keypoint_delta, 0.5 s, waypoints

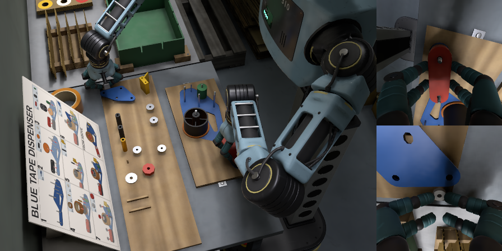R -293 1055 991, -8 97 23, -94 0 -34, 12, tips 19 -14 110, 19 14 110, -19 13 109, -19 -13 109. L 122 1018 698, 0 100 0, -89 0 -46, 31, tips 18 24 131, 19 -23 131, -19 -23 131, -19 24 131. Base. Camera 1063, -1 79 61, 100 1 0

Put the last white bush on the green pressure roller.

R500498500504501501496501498t500499499i500500500m500495500r500505500 L500501500513499507486499493t500493498i499512496m499513496r499487496 B500500500
